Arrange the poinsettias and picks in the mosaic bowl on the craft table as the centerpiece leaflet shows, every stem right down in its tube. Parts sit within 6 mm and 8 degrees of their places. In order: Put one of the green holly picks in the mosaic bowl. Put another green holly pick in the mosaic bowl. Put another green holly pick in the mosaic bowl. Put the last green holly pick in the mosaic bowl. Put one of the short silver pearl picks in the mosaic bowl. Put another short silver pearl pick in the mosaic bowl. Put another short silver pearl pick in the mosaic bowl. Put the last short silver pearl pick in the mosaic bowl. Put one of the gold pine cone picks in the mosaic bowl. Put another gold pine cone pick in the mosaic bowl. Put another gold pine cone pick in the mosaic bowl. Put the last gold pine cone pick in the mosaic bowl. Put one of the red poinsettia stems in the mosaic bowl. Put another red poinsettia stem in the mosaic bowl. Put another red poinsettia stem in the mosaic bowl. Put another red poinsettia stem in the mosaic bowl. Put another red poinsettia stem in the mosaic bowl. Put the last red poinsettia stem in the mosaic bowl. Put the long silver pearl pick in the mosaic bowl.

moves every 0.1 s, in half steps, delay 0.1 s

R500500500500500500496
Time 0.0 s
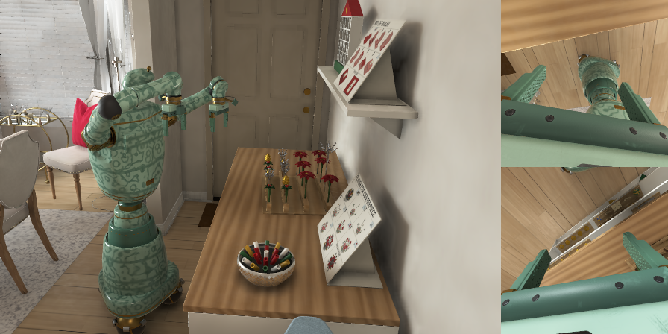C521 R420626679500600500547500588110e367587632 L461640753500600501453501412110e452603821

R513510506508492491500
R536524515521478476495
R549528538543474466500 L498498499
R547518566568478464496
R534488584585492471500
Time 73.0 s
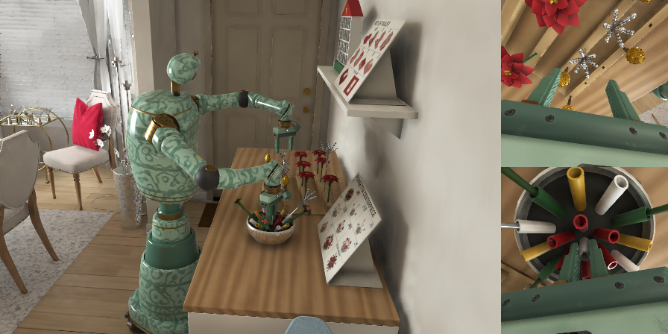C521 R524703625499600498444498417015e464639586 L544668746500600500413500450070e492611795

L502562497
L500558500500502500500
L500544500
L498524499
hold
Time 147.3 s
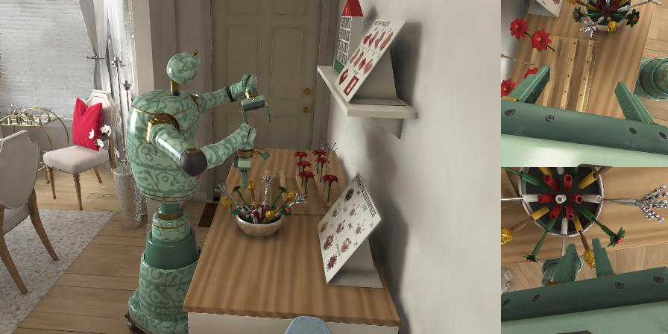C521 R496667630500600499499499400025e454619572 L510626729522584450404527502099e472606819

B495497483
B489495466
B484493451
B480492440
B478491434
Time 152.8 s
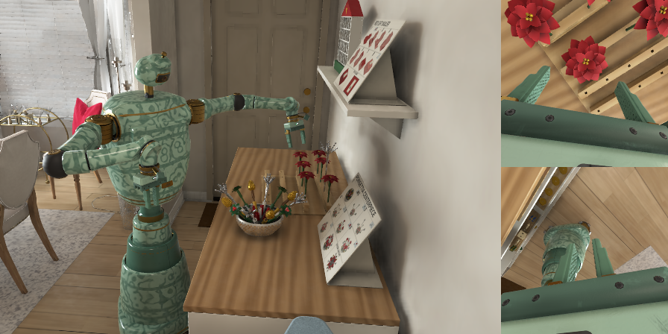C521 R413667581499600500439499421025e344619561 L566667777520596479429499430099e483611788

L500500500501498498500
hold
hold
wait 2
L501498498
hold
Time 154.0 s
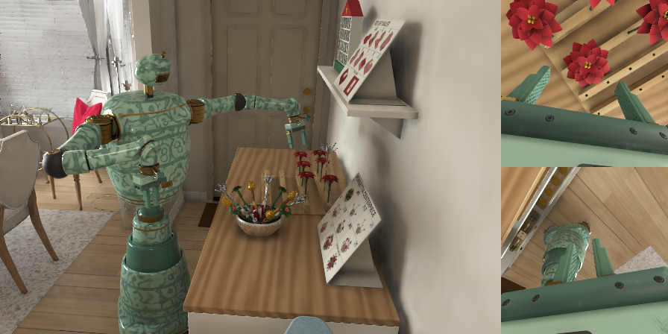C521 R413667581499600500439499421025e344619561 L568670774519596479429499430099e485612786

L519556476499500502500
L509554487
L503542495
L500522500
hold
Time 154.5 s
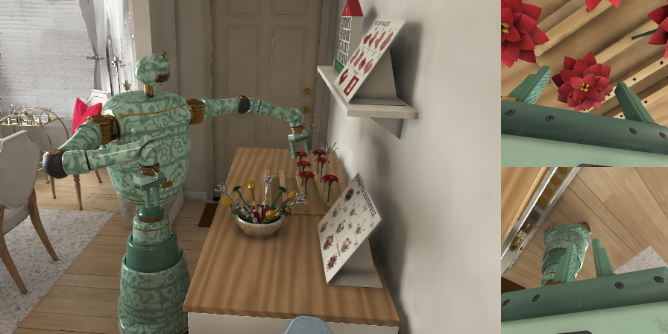C521 R413667581499600500439499421025e344619561 L570682770518596478429498430099e490613781

L499500502
L499500502500500500482
hold
hold
hold
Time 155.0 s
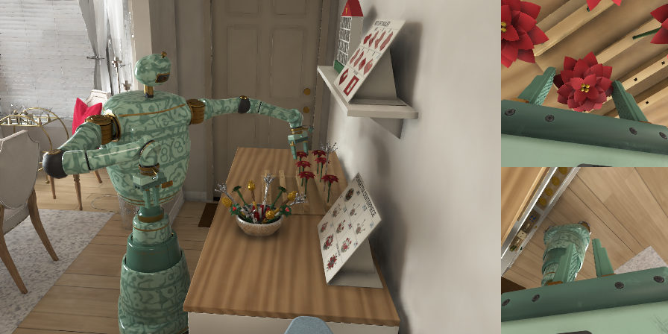C521 R413667581499600500439499421025e344619561 L570682770518596478429498430085e490613781

hold
L498498499500500500495
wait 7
L497478501
L497458501
L497444501
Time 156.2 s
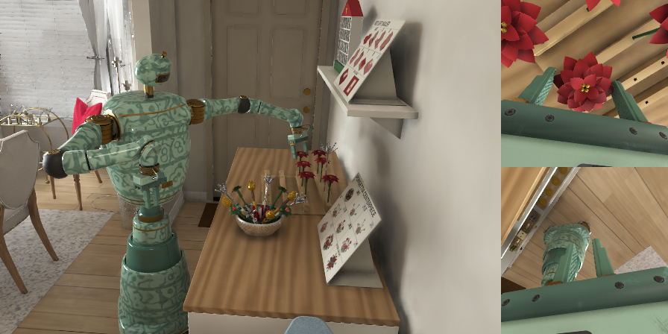C521 R413667581499600500439499421025e344619561 L570679770519596479429498430084e489613783

L500440500
L499428497
L498414496
L490398483
L482390466
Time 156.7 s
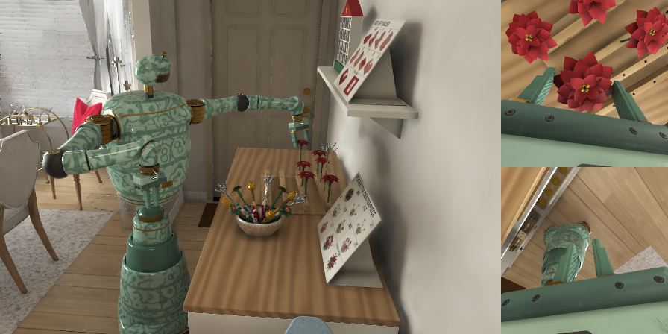C521 R413667581499600500439499421025e344619561 L570660770519596479429499430084e487611784

L472400439503502502500
L460420417508504503500
L451446398511506502500
L447466390511506502500
L443480385508506503500
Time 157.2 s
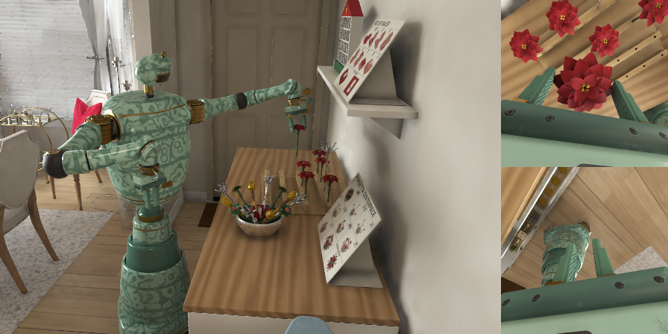C521 R413667581499600500439499421025e344619561 L560639751519597485427504432084e487609784

L442482383509506504500
L442484383509506504500
L442484383509506504500
Re498500499 L442486383509506504500e545492446
L442486383512506504500e550486435
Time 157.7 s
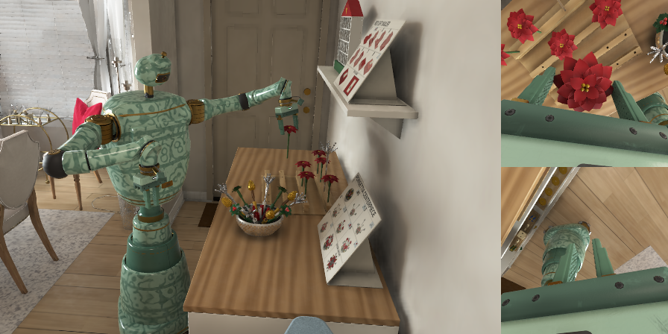C521 R413667581499600500439499421025e344619561 L546634722517598493424509436084e495608775

L444486384512506504500e552480424
L444488384512508504500e549474415
Re500498500 L447488383513508502500e543466406
L447488383515508503500e533452399
L451490384515508503500e524440391
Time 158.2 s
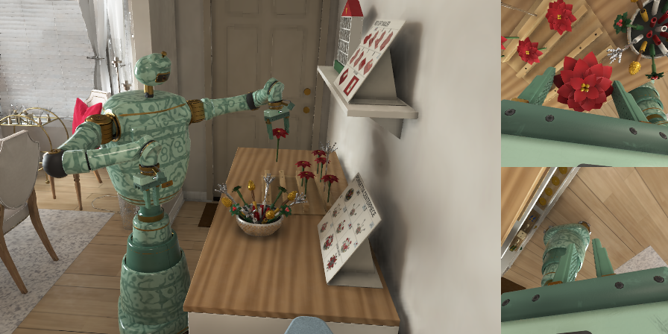C521 R413667581499600500439499421025e345619561 L531631691515599505420515442084e507600751

L456492385516508501500e513438385
L460498385516510501500e504444374
L463504385519512501500e494454365
L471514383520514502500e485476359
L476524384520514502500e477498358
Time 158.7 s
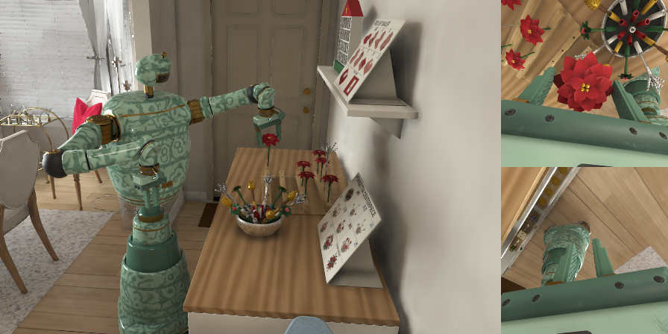C521 R413667581499600500439499421025e344619561 L521630661515597521415523452084e506587717

L477532389514512500500
L476534394507510500500
L474538400498508499500
L472544403492508497500
L471548405488506496500
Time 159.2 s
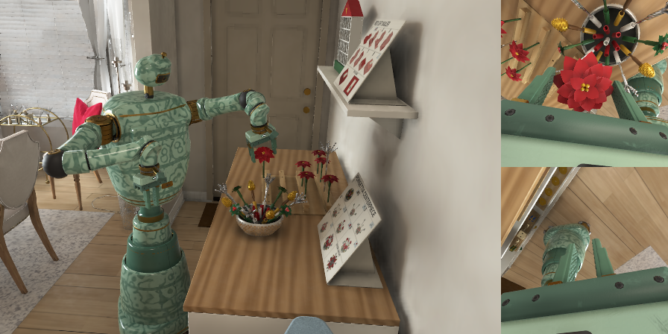C521 R413667581499600500439499421025e344619561 L514639633517595528411527462084e497592687

L473548406486504495500
L475550410486504495500
L477552421486504495500
L486554454
L495550487494502498500
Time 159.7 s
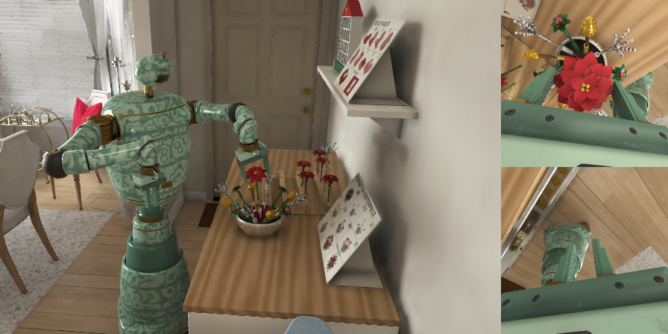C521 R413667581499600500439499421025e344619561 L507651610521596518411526462084e487603671

L501532503
L501512506
L501500503499500502500
hold
L499500502
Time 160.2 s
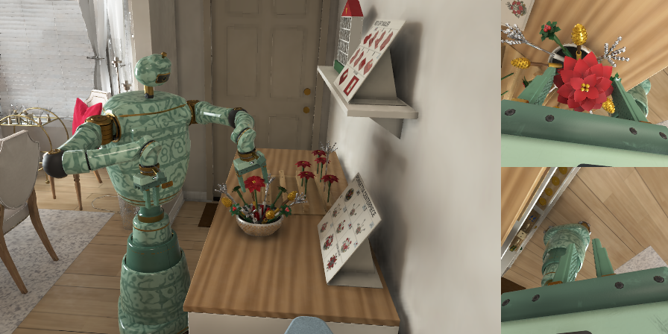C521 R413667581499600500439499421025e344619561 L507657610521596516411526462084e489606672

L499504504
L500506507
L499508509e509512508
L499508509
L500508510
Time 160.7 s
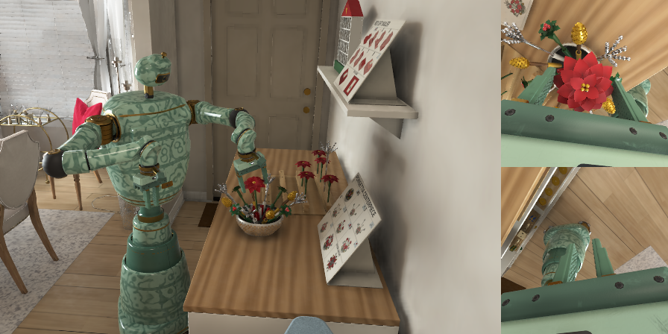C521 R413667581499600500439499421025e344619561 L507658611521597516411525462084e490607674

L500508510
L499508509
L499508509
L499508509
L499508509
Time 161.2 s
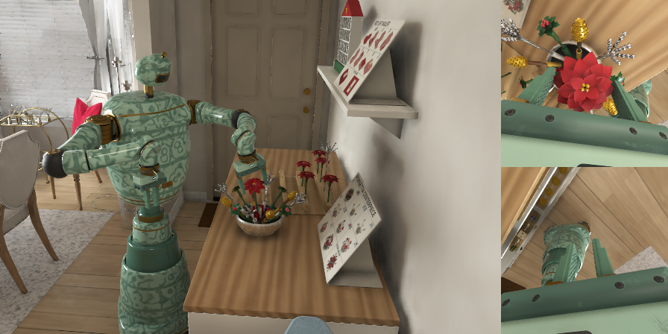C521 R413667581499600500439499421025e344619561 L507661613521596516411526462084e493608676

L500508507
L501510506
L501510506
L501510506
L501508506
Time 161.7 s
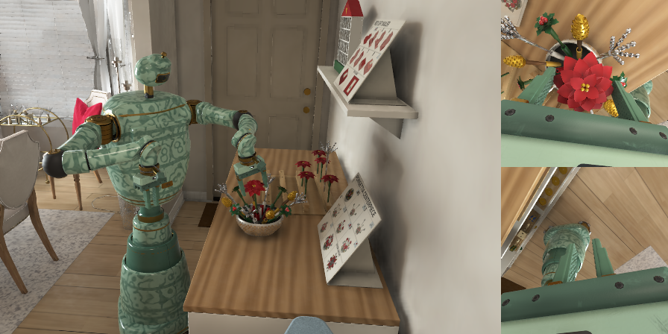C521 R413667581499600500439499421025e344619561 L507663615521596516411525462084e494610678

L501508506
L499510504
L499510504
L498510506
L500510507
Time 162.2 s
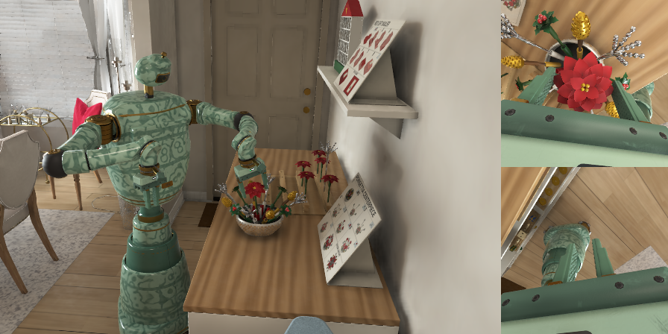C521 R413667581499600500439499421025e344619561 L507666616521596516411526462084e495611679

L501510506
L501510506
L499510504
L499510504
L498508506
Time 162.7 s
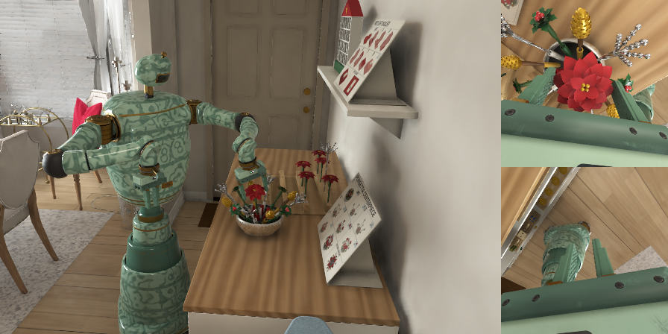C521 R413667581499600500439499421025e344619561 L508669617521596516411526462084e496613680

L500510507
L501510506
L501510506
L499510504
L499510504
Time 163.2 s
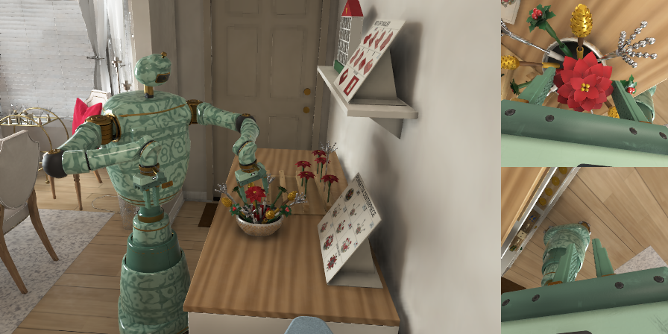C521 R413667581499600500439499421025e344619561 L508672618521596516411526462084e496615681

L499508504
L499498502
hold
L500500500
hold
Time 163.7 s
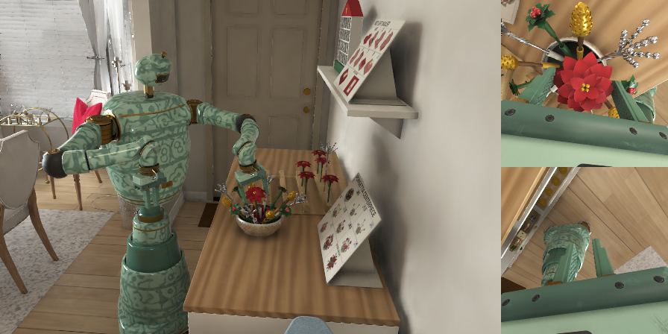C521 R413667581499600500439499421025e344619561 L508672619521596516411526462084e497615682

hold
hold
L500500500499500502510
L497500501499500502507
hold
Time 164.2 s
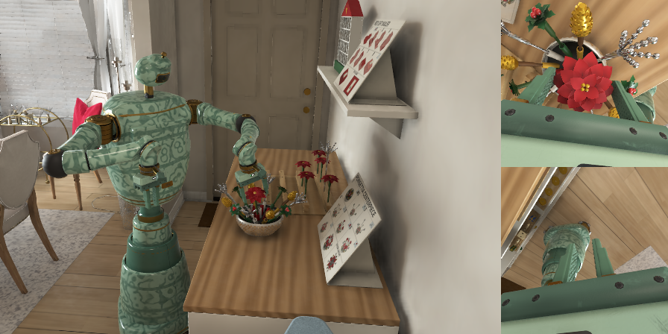C521 R413667581499600500439499421025e344619561 L508672619521596516411525462094e497615682

L500498500
hold
hold
L498488496
L495466487
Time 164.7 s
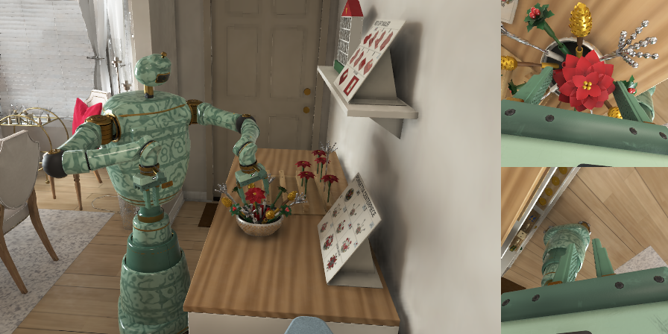C521 R413667581499600500439499421025e344619561 L508672618520597516411525462091e496614681

L491440482503494499500
L481420485503484499500
L480422511503472499503
L492444558501460498500
L512474598498458499500
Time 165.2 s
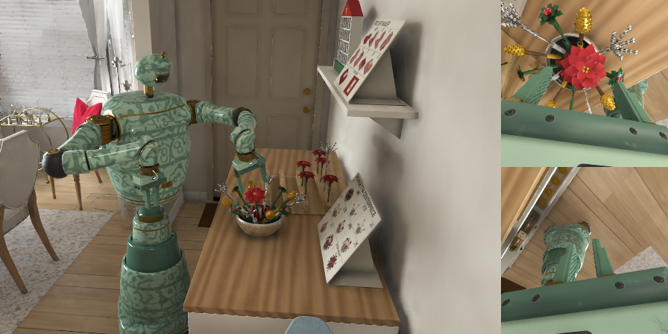C521 R413667581499600500439499421025e344619561 L504656617518596520417526450094e495602681

L533494618494466498500
L546504619492478497500
L552510618491484496500
L555512618489486498503
L559514618489488498500
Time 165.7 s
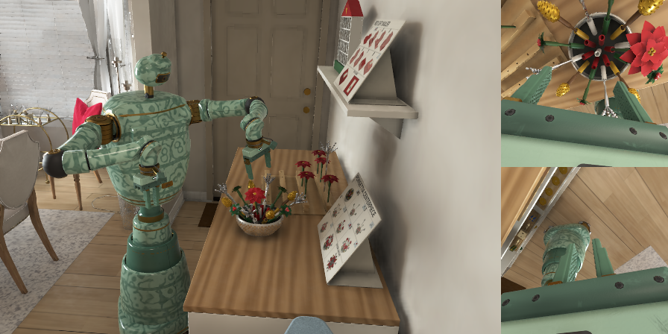C521 R413667581499600500439499421025e344619561 L515655647517597517433524430094e509600713

L559514616489490498500
L560516614489492498500
L561516612488492496500
L563516614488492496500
L563514614488492496500
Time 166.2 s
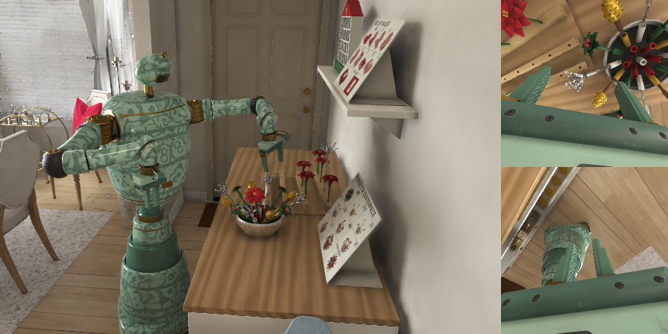C521 R413667581499600500439499421025e344619561 L531659676518598507439517422097e509607746

L562516611488494496500
L562516611489494495500
L562514611487494494500
L562514611486494495503
L562516611488494496500
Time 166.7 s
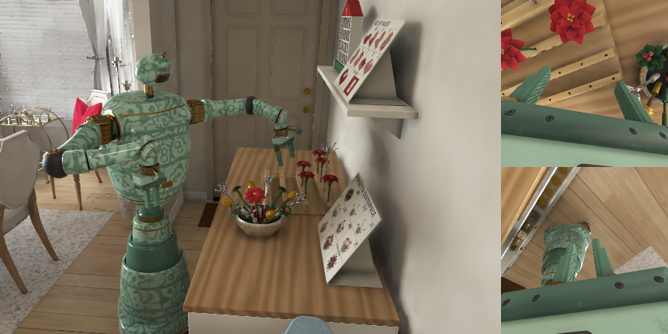C521 R413667581499600500439499421025e344619561 L548663705521598497445509417098e498611771

L562514608488494496500
L560514607488494496500
L552512594488496496500
L537508569492496497500
L524504543495498497500
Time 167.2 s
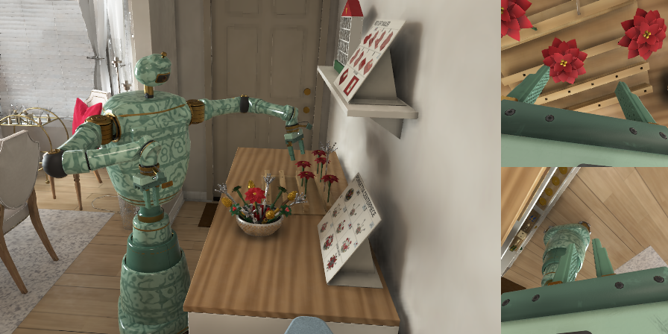C521 R413667581499600500439499421025e344619561 L563667732523596487448500414100e491612780

L512502518
L502500504
hold
hold
L509514497502498501500
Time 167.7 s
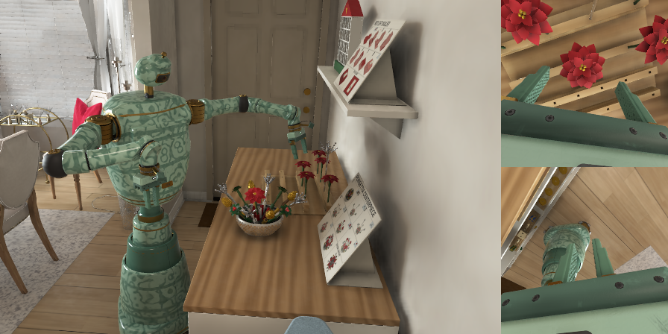C521 R413667581499600500439499421025e344619561 L565667735524596485449500414100e490612781

L520530492
L522546489
L517554492
L507552497500500500500
L500540500
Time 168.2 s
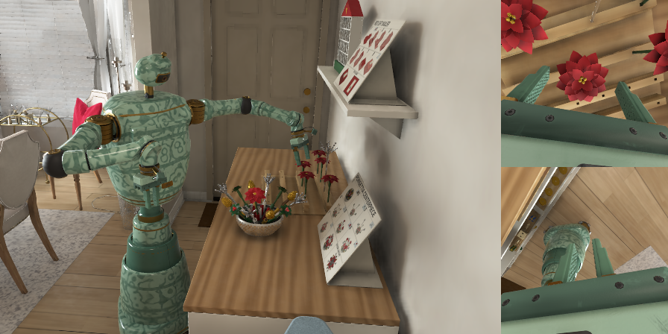C521 R413667581499600500439499421025e344619561 L569678733523596486450500414100e495614776

L499520502
L500506500
hold
L498498499500500500481
hold
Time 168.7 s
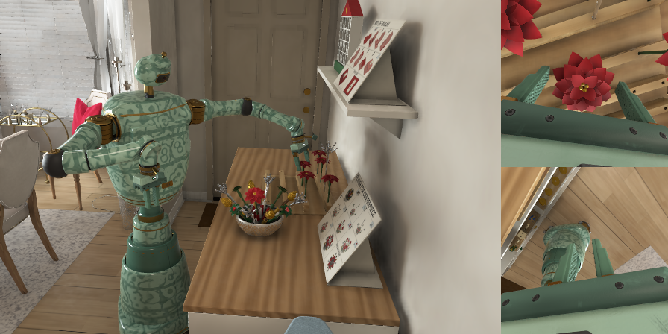C521 R413667581499600500439499421025e344619561 L569682733523596486450500414091e495614775

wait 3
L499500502500500500496
hold
hold
L501478503499500502500
L501456503
L501444503
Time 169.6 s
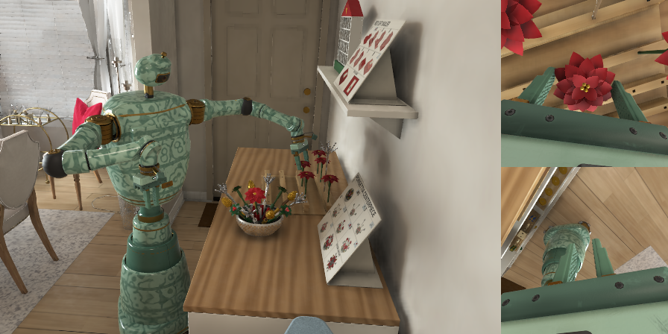C521 R413667581499600500439499421025e344619561 L570679734523596485450499414084e495614776

L500440500500500500500
L499424497499500502500
L496412488497500505500
L482412456490500515500
L467422417485502526500
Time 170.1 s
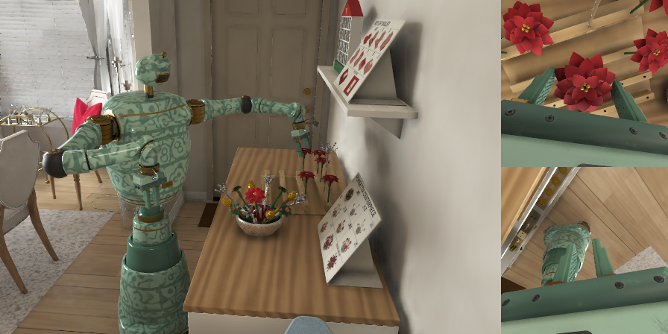C521 R413667581499600500439499421025e344619561 L569660732521596483450496414084e495611775

L458436391480504532500e538484448
L454444381479504534500e537480443
L450450378479502534500e534480441
L447454379481502531500
L446460378483502525500
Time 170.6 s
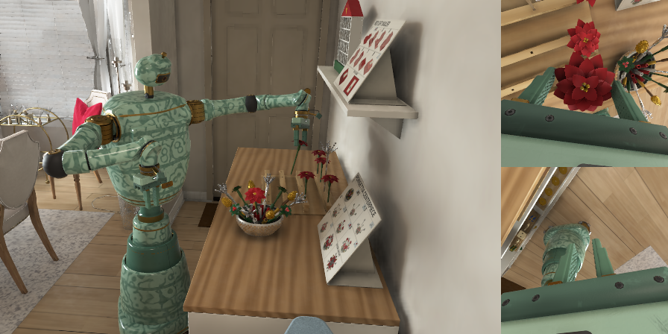C521 R413667581499600500439499421025e344619561 L557644704493594467453468418084e504607760

L445464379486500520500
L445472379490498515500
L442478380494498508500
L445488382499498502500
L452500387503496499500
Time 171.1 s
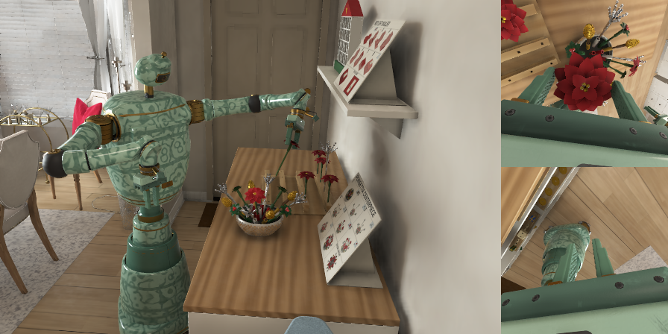C521 R413667581499600500439499421025e344619561 L543637672481590460459455421084e509605746

L475528398508498498500
L499554417514500497500
L521576442518502498500
L529584464518504498500e503516422
L517576483512502496500
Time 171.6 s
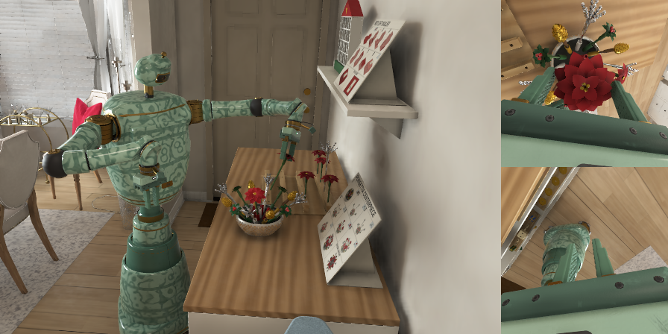C521 R413667581499600500439499421025e344619561 L540649650481594471458465416084e511607724

L501558491505500496500
L496532499
hold
hold
L500500500
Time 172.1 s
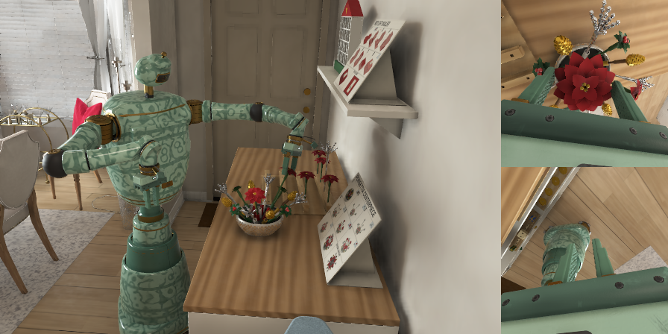C521 R413667581499600500439499421025e344619561 L541659648483595474457469415084e511610723

hold
L497504501
L493506500503500499500
L493508500
L493508500
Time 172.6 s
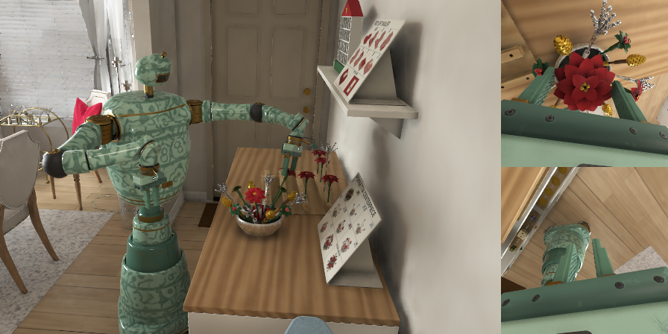C521 R413667581499600500439499421025e344619561 L540660648483595475457470415084e511610722

L493510500500502500500
L493510500
L494508498
L496508499
L494510498
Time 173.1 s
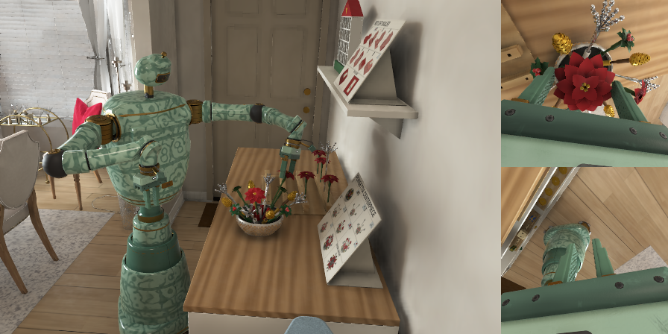C521 R413667581499600500439499421025e344619561 L539663648483595475457470415084e511611723

L493510500
L494510501
L496510499
L496510499
L494510498
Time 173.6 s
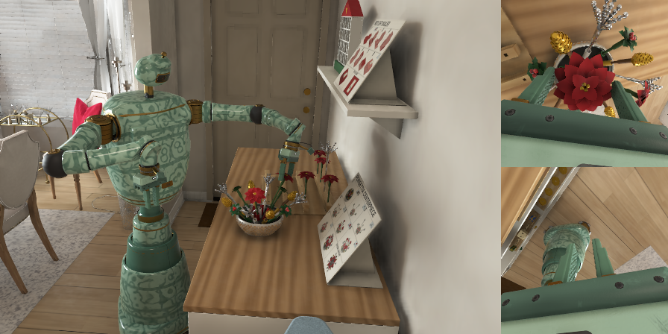C521 R413667581499600500439499421025e344619561 L538666647482595475457470415084e511613723

L493510500
L493510500
L496510499
L496508499
L496508499
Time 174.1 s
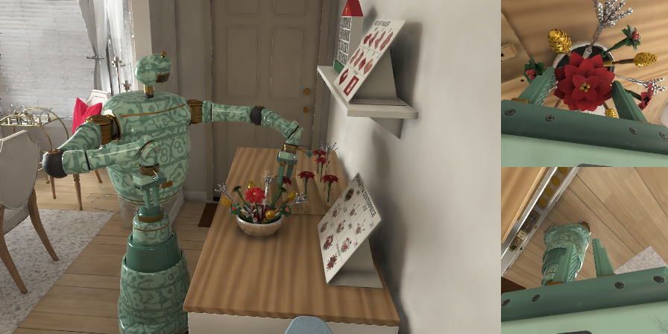C521 R413667581499600500439499421025e344619561 L536668647482595475457470415084e511614724

L494510501
L494510501
L493510500
L494510498
L496510499
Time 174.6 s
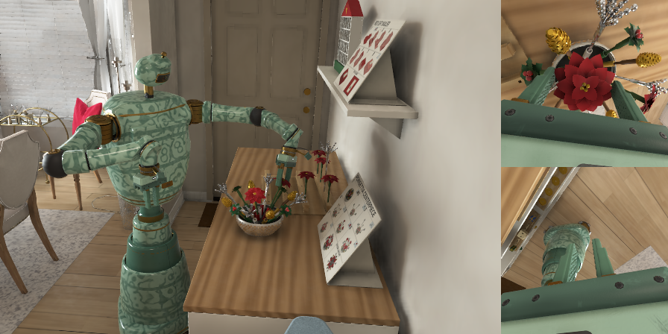C521 R413667581499600500439499421025e344619561 L535671647482595475457470415084e511615724

L496508499
L494508501
L499498502
hold
hold
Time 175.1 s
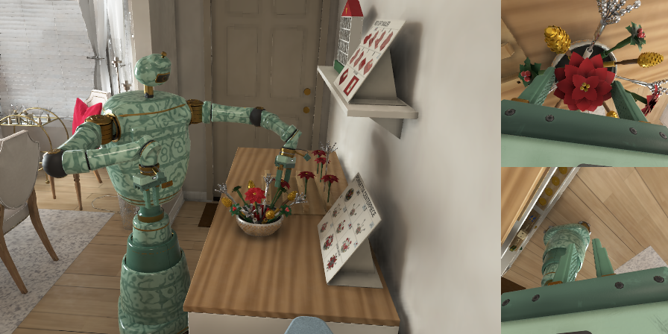C521 R413667581499600500439499421025e344619561 L535672647482595475457470415084e511616724

hold
hold
hold
L500500500500500500510
L500500500500500500507
hold
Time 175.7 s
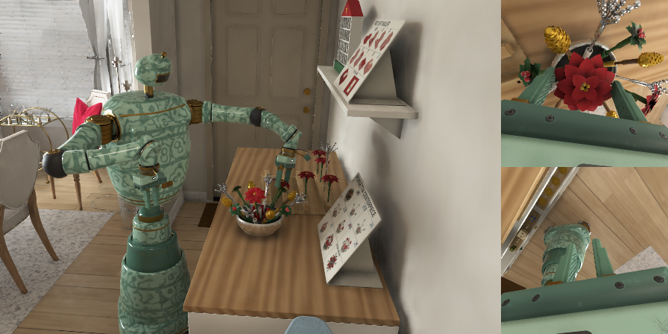C521 R413667581499600500439499421025e344619561 L535672647482595475457470415094e511616724

hold
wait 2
L503490502
L512468504
L525446510498502496500
L535432517491506492500
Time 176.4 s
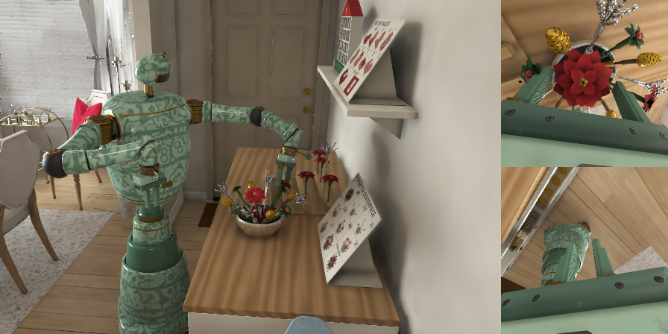C521 R413667581499600500439499421025e344619561 L537668647483595475457470415091e511613724

L541436533484510484504
L544464557479518474500
L544494581481522468500
L546514599493518468500
L549522612505512472503
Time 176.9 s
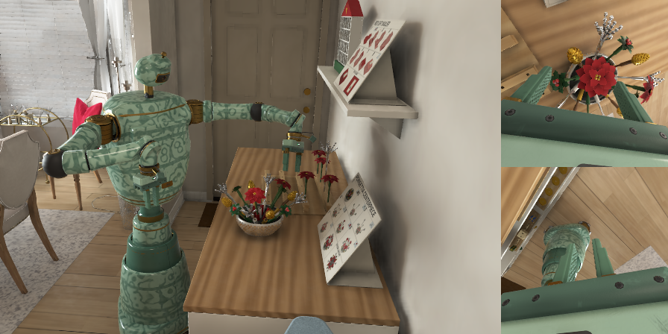C521 R413667581499600500439499421025e344619561 L548659661498593463439469427095e510613744

L550524617514508476500
L550524614518506478500
L548524611519504479500
L543522600517504483500
L532516578515502489500
